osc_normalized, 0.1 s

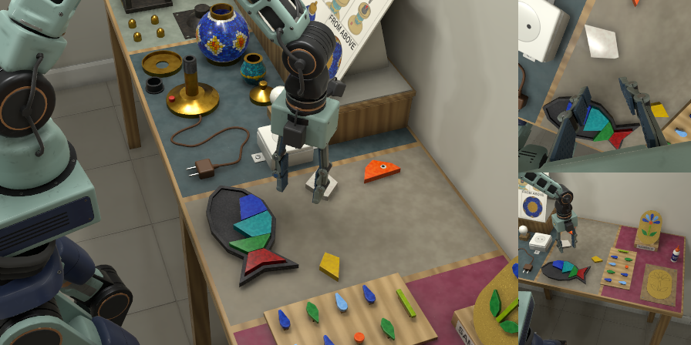R 433 -186 62, -1 0 -100, 55 -84 -1, 55. Camera -96 -925 959, 37 62 -69, 86 -52 0

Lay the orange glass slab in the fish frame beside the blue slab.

[0.180, 0.005, -0.002, -0.005, -0.006, -0.187, 0.20]
